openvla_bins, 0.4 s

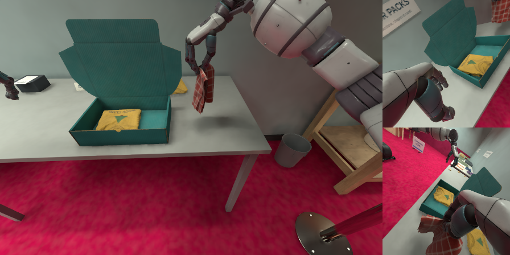R 34 -220 561, 2 75 66, -100 3 1, 0, tips 20 52 151, 28 69 155, 5 65 153. L -619 -86 473, -1 74 68, -34 63 -69, 59, tips 21 -18 153, 30 -98 155, 6 -98 155. Base. Head -5 42. Camera 492, 0 -74 -67

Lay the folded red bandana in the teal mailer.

66 124 126 129 135 129 0 128 128 128 128 128 128 128 128 128 128 128 128 128 128 128 128 128 128 128 128 128 128 128 128 128 128 128 128 128 128
